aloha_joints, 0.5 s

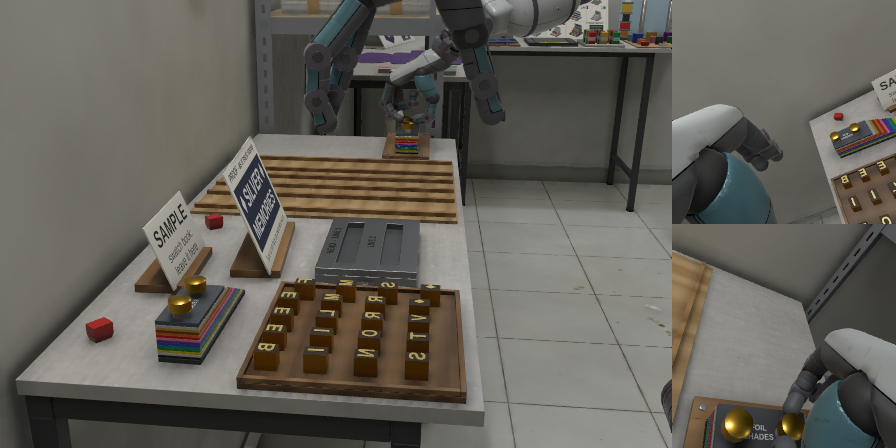R joints 95 86 -85 116 45 -57 70, 634 -528 65, 1 0 -100, 91 -40 1, 11, tips 24 35 133, 26 78 136, 9 54 83. L joints 61 95 -24 127 72 -70 50, 579 468 292, 0 0 -100, -98 -20 0, 119, tips 22 14 152, 30 -130 154, 6 -130 154. Torso joints 443. Base. Camera 545 1114 415, 14 -93 -34, -99 -15 0
[1.057, 1.660, -0.418, 2.215, 1.259, -1.225, 0.872, 1.00, 0.022, 0.014, 0.152, 0.030, -0.130, 0.154, 0.006, -0.130, 0.154, 1.660, 1.506, -1.491, 2.022, 0.788, -0.995, 1.215, 0.09, 0.024, 0.035, 0.133, 0.026, 0.078, 0.136, 0.009, 0.054, 0.083, 0.443, 0.000, 0.000, 0.000]

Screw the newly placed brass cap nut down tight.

[1.057, 1.659, -0.417, 2.215, 1.258, -1.227, 0.872, 1.00, 0.022, 0.014, 0.152, 0.030, -0.130, 0.154, 0.006, -0.130, 0.154, 1.635, 1.549, -1.463, 1.895, 1.308, -0.644, 0.248, 0.13, 0.024, 0.033, 0.133, 0.025, 0.083, 0.135, 0.009, 0.054, 0.088, 0.443, 0.000, 0.000, 0.000]
